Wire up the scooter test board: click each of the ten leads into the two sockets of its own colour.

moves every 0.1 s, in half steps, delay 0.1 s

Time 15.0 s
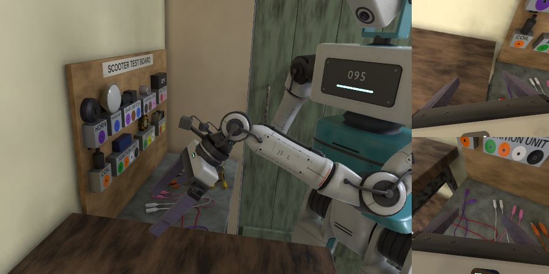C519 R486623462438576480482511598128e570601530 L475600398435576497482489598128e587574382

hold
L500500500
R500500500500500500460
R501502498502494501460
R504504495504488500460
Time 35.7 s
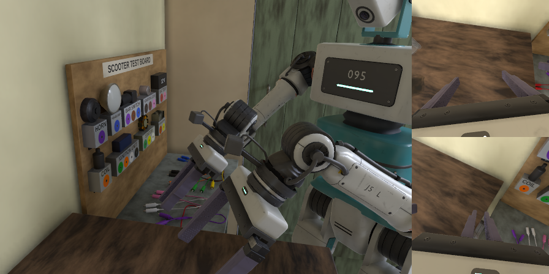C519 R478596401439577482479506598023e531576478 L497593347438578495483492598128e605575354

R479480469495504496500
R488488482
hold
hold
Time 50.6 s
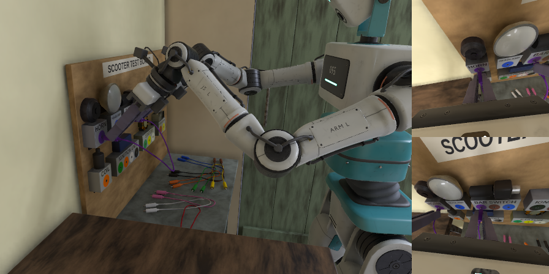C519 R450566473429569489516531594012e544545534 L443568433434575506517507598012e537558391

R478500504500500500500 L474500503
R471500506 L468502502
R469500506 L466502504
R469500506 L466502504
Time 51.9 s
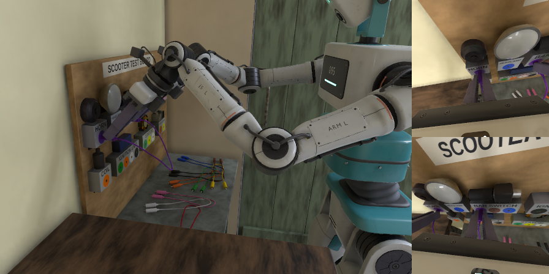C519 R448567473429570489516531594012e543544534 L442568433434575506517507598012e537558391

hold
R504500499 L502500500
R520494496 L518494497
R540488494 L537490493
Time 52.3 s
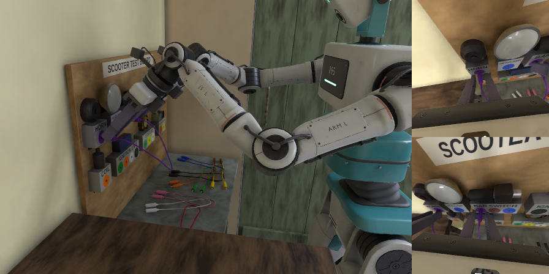C519 R449566473429570489516531594026e543544535 L442568433433574506517507598026e537559391

R565484489 L559486489502500502500
R585482486500500502500 L575484488505500503500
R597486483503498506500 L587486485512500508500e534544453
R602490482507492507503 L595488484519500513500
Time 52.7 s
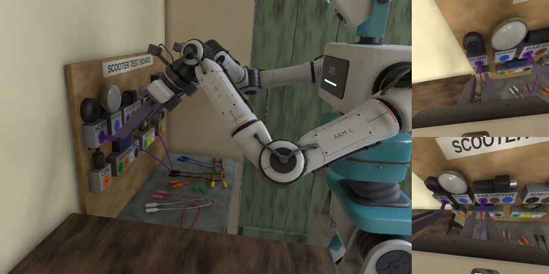C519 R464562471428568489515531594026e545547540 L456564430431572508517504598026e543567383

R606498481514482508500e509504527 L599494483522500510500
R603504484520476508500e509500527 L598500481525502505500
R595520488523472506500e509500525 L595510475524502495500
R584538494525472503500e511506524 L589520464522502488500
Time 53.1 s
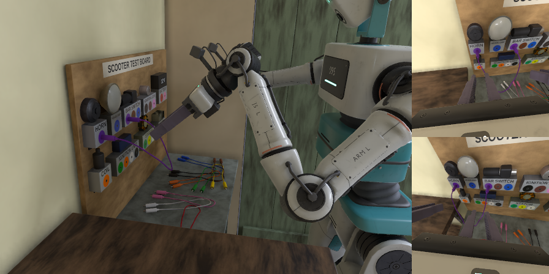C519 R487562467425564486499521598029e548548546 L477563426427565521518488598026e555579373

R562560506527474501500 L564532453520500488500
R541574512529474501500 L537540448515500491500
R526582517531474500500 L516538454507500493500
R516582519528476499500 L504528467
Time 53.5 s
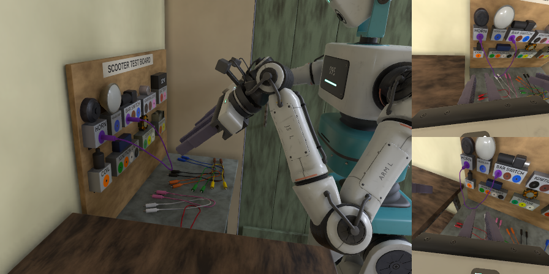C519 R499576468426566484479500598029e551552552 L490570416431566530517475595026e569586364

R510576520524478489500 L501516482
R510570518522478479500 L501504494500500500500
R511564516517480474500e505490513 L500500498
R511560516515482471500
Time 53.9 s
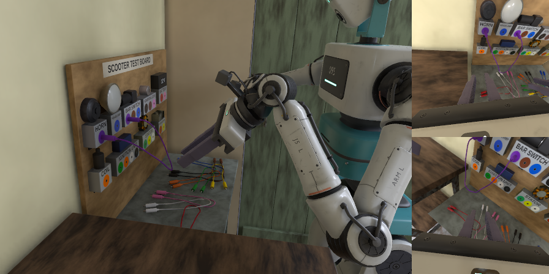C519 R502592472436575485461485591029e554553557 L490573413432567530517474595026e571587363

R509556515512484467500
R509552513510484468500
R509552513510482468500
R509554515510482468500
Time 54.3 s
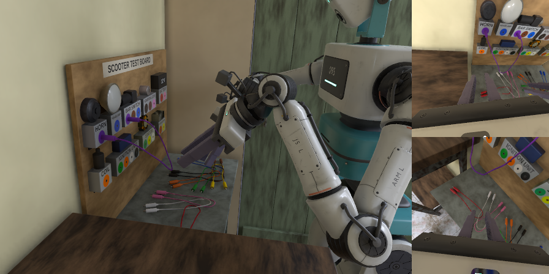C519 R504605476458590486447488584029e554552557 L490573413432567530517474595026e571587363

R509558515508482468500
R511562516508480470500
R512572520511476473500
R514582522512474477500
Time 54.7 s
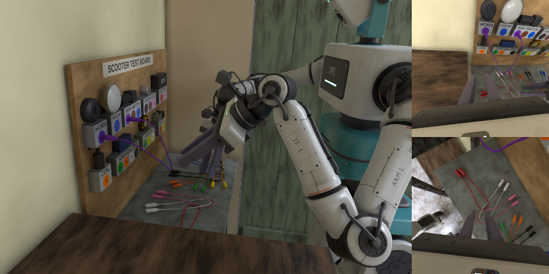C519 R506618479482598488433497574029e553554553 L490573413432567530517474595026e571587363

R514588522509480484500
R512584522507486493500e506524491
R510566518506492497500e508518498
R507544513e508514500
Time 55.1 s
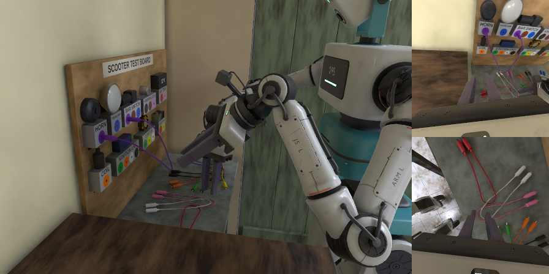C519 R509637484495600493423500564029e554559551 L490573413432567530517474595026e571587363

R503524506
hold
R500500500
hold
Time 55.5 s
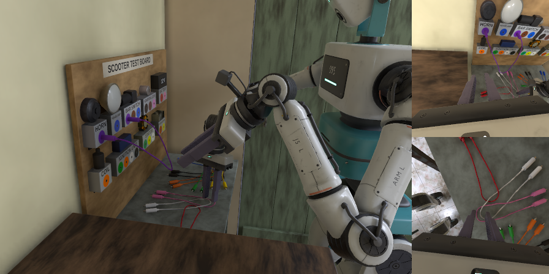C519 R510641485495600494423500564029e555561551 L490573413432567530517474595026e572586363

hold
R497506496
R495516493
R495522495
R497522496
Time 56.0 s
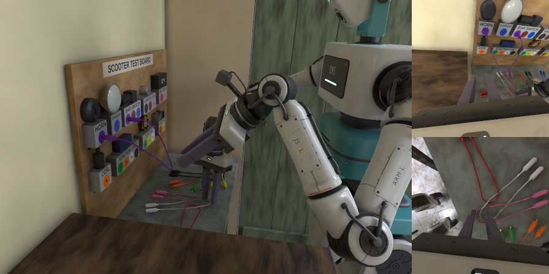C519 R509644484495600494423500563029e554562549 L490573413432567530517474595026e572586363

R498518498
R500512498
R500506500
hold
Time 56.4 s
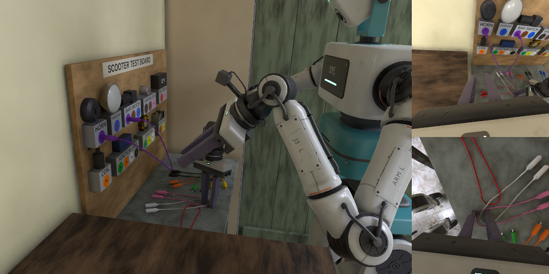C519 R509647484495600494423500564029e555563548 L490573413432567530517474595026e572586363

hold
R500500500500500500471
hold
hold
hold
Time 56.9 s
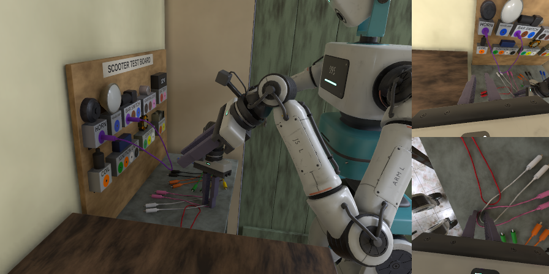C519 R509647484495600494423500564003e555563548 L490573413432567530517474595026e572586363

hold
hold
hold
hold
R500484498
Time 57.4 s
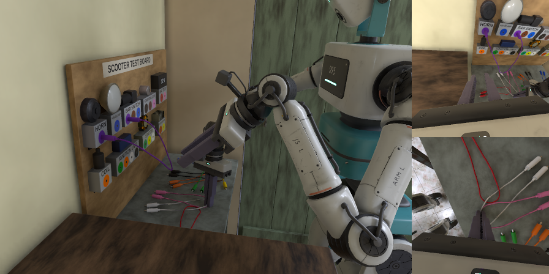C519 R509647484495600494423500564003e555563548 L490573413432567530517474595026e572586363

R498464498
R496442499
R494426499
R489414498
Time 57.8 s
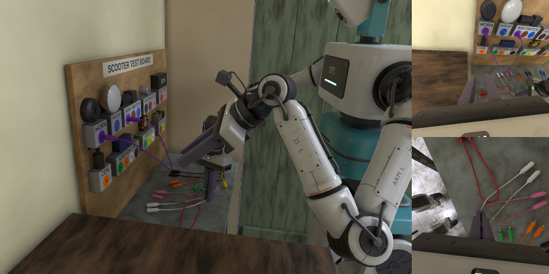C519 R508637484494600493423500564003e553559550 L490573413432567530517474595026e572586363

R485406497e482454503
R479404496e482450501
R475406495e480454490
R470408494e481454485
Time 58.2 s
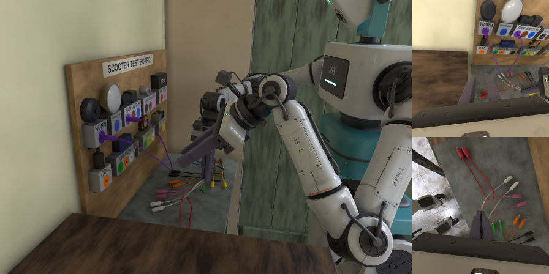C519 R504617483494600493423500564003e549549550 L490573413432567530517474595026e571587363

R464410493
R462410491
R464412493
R475412497
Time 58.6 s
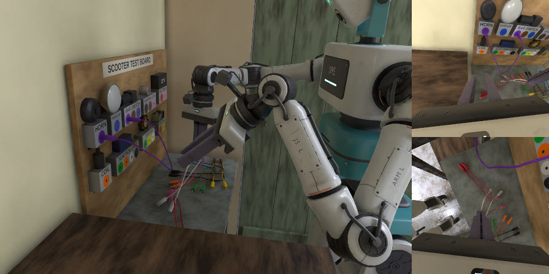C519 R496597481495600493423500564003e545538544 L490573413432567530517474595026e571587363

R489416498
R502432500
R509450502
R506474501
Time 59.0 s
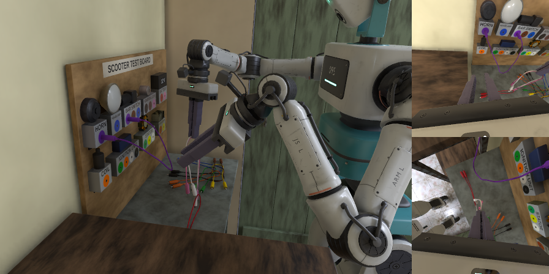C519 R495580481495600494423500563003e544531543 L490573413432567530517474595026e571587363

R502492502
R500500500
hold
hold
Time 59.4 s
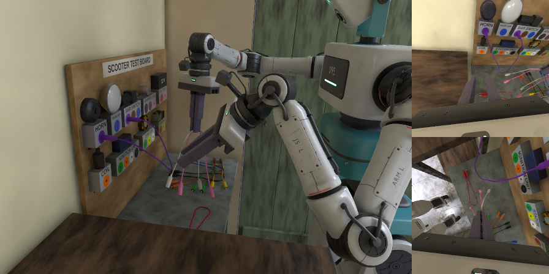C519 R495578481495600494423500564003e544531543 L490573413432567530517474595026e571587363

hold
hold
hold
hold
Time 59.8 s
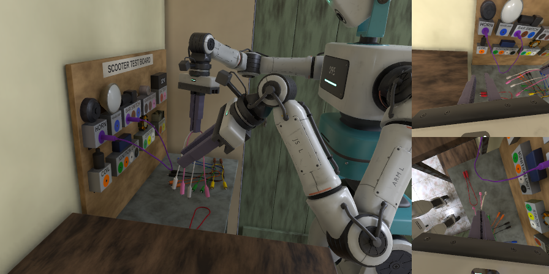C519 R495578481495600494423500564003e544531543 L490573413432567530517474595026e571587363

hold
hold
hold
hold
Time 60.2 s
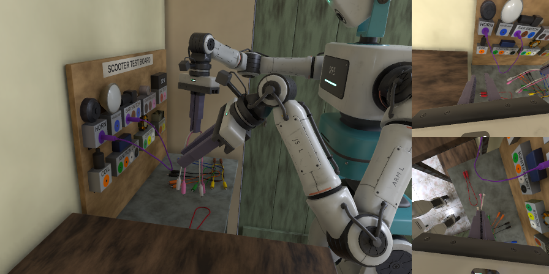C519 R495578481495600494423500564003e544531543 L490573413432567530517474595026e571587363

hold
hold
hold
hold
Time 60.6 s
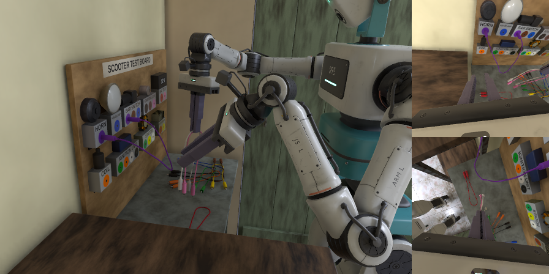C519 R495578481495600494423500564003e544531543 L490573413432567530517474595026e571587363

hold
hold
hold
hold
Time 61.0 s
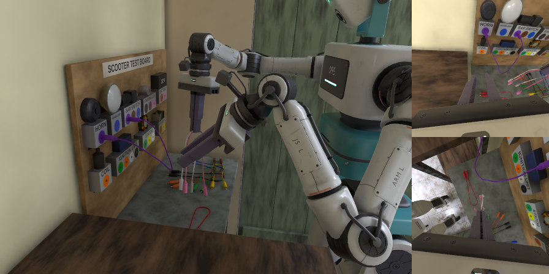C519 R495578481495600494423500564003e544531543 L490573413432567530517474595026e571587363

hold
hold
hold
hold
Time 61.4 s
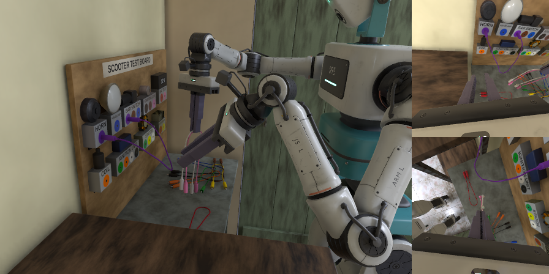C519 R495578481495600494423500564003e544531543 L490573413432567530517474595026e571587363

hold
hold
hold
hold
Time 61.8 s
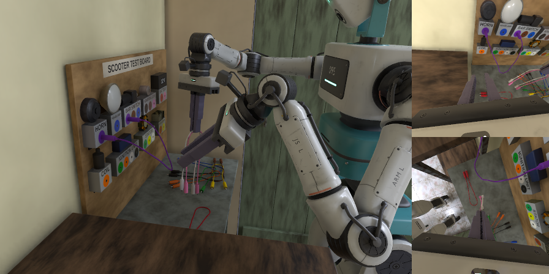C519 R495578481495600494423500564003e544531543 L490573413432567530517474595026e571587363

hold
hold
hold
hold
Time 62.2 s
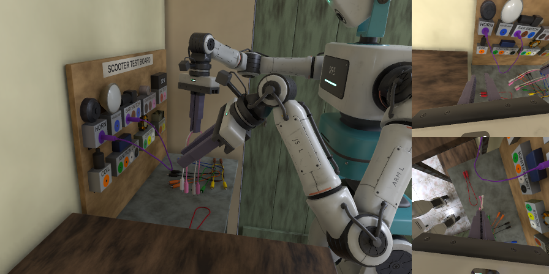C519 R495578481495600494423500564003e544531543 L490573413432567530517474595026e571587363

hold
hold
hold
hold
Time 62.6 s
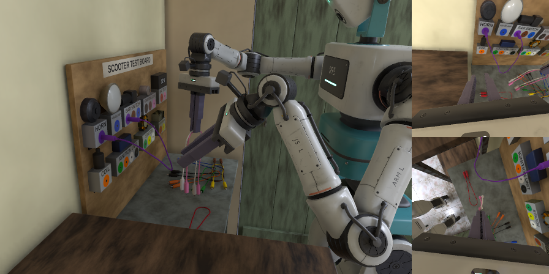C519 R495578481495600494423500564003e544531543 L490573413432567530517474595026e571587363

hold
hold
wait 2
R496500501498500502500
R490502502499502504500
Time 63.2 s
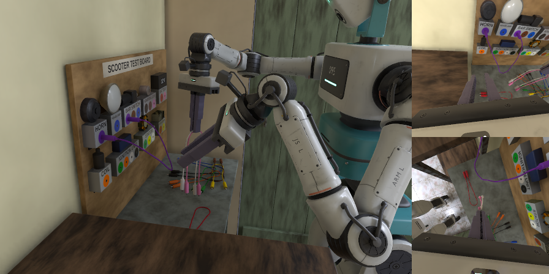C519 R495578481494600493423500564003e544531543 L490573413432567530517474595026e571587363

R483502505501502506500
R475504507502502508500
R465504509502504512500e500492502
R457506510501504516500
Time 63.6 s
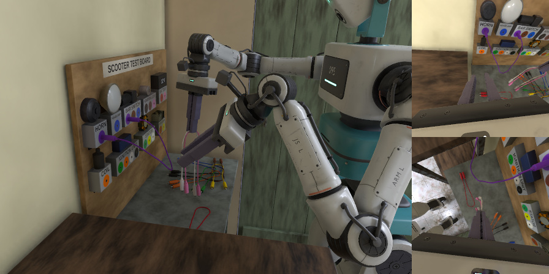C519 R491579482489599494424496565003e544530543 L490573413432567530517474595026e572586363

R450508514502504520500
R444510515502506520500
R440508516502506522500
R440508514502506522500
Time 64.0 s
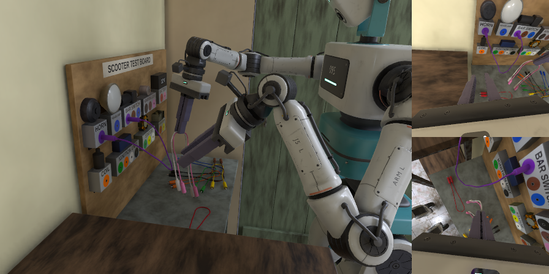C519 R479581485475597496428484568003e544531544 L490573413432567530517474595026e572586363

R446508515504504520500
R454508513503504518500
R463506509501504514500
R473504507500502510500
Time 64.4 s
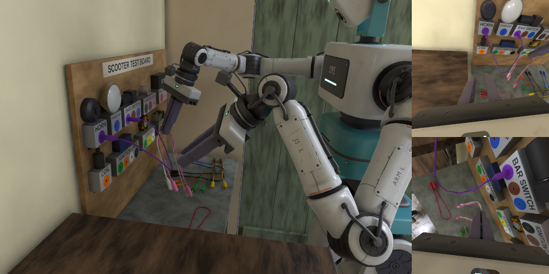C519 R468582488462592499433473569003e544533543 L490573413432567530517474595026e572586363

R481502506502502508500
R491502504501502506500
R508510498
R526518495
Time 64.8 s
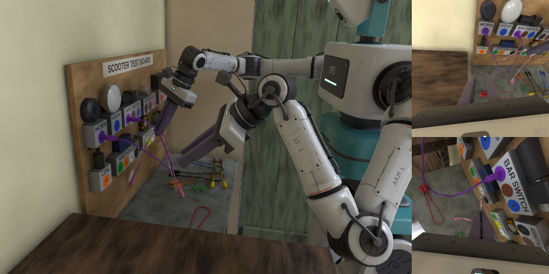C519 R465583489457590500436469570003e544534544 L490573413432567530517474595026e572586363

R543530492500500498500e508512521
R555540489e511512526
R563552490499500496500e513524526
R571562488
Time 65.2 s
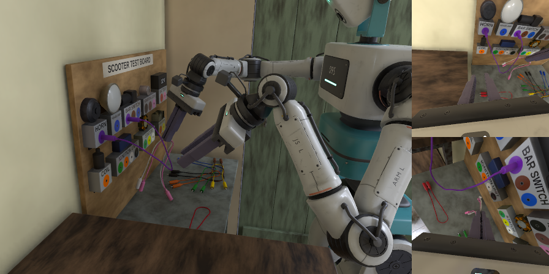C519 R475591487457590500436470570003e547537549 L490573413432567530517474595026e572586363

R579568487499500496500
R581564486499500496500
R585558486
R589554485499500496500
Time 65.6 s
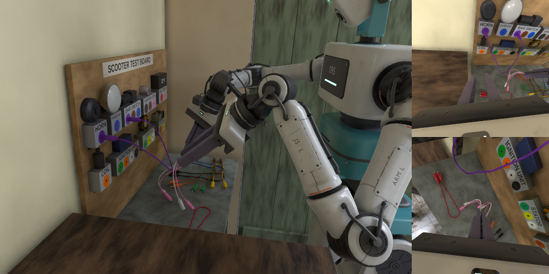C519 R492605484459591500435471571003e551546554 L490573413432567530517474595026e572586363

R589554485501500494500e512528508
R585558486e511530504
R581566484499500496500e512536500
R577572485499500496500
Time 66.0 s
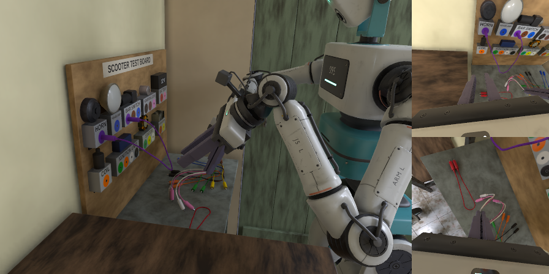C519 R511617481462592500434473571003e553553555 L490573413432567530517474595026e572587363

R571576486499498496500
R565578489499500496500
R553576492
R541570492500500498500
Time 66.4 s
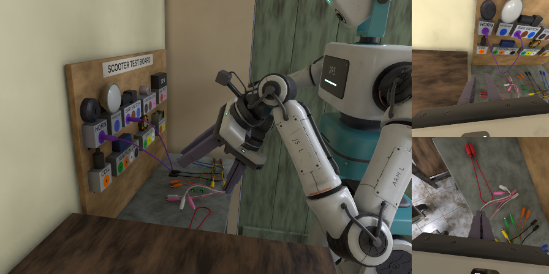C519 R526634478464593499434475571003e557564553 L490573413432567530517474595026e571587363

R531558494
R522542496
R512522498
R504508499
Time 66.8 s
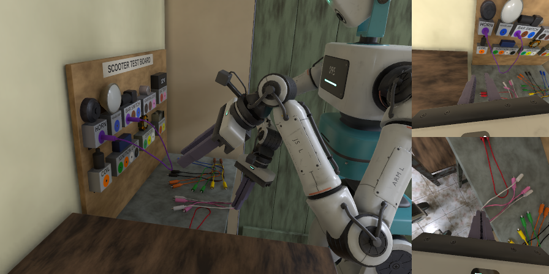C519 R532646477465594499434476571003e560569552 L490573413432567530517474595026e571587363

hold
hold
hold
R500498500500500498519
